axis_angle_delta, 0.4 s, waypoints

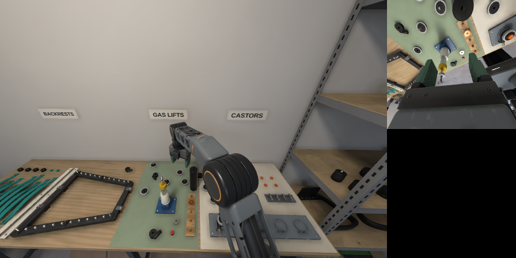R 536 245 285, 0 0 -100, -38 -92 0, 68. Base. Camera 31 168 766, 87 2 -49, 2 -100 0

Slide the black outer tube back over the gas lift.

position: 5.2 -6.7 -7.7; rotation: -0.55 -0.83 -0.09 0.2
base: 0.0 0.0 0.0
